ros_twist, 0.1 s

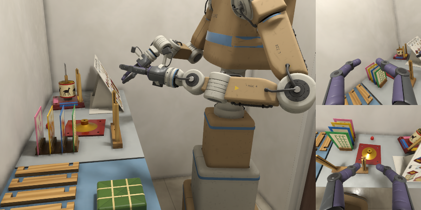R 464 -146 1023, 73 13 -67, 19 -98 2, 38, tips 0 -28 146, 0 27 147. L 405 225 1154, 89 -45 8, -42 -88 -24, 36, tips 0 26 145, 0 -26 147. Base. Camera 300 1144 1341, 1 -95 -32, -100 -1 2

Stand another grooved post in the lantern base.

right_twist: {linear: {x: 0.050, y: 0.035, z: -0.060}, angular: {x: 0.04, y: -0.05, z: 0.02}}
right_gripper: {position: 0.038}
right_thumb: {thumb_x: 0.000, thumb_y: 0.000, thumb_z: 0.000}
right_index: {index_x: 0.000, index_y: 0.000, index_z: 0.000}
left_twist: {linear: {x: 0.002, y: 0.005, z: -0.002}, angular: {x: 0.00, y: 0.00, z: 0.00}}
left_gripper: {position: 0.036}
left_thumb: {thumb_x: 0.000, thumb_y: 0.000, thumb_z: 0.000}
left_index: {index_x: 0.000, index_y: 0.000, index_z: 0.000}
cmd_vel: {linear: {x: 0.000, y: 0.000}, angular: {z: 0.00}}
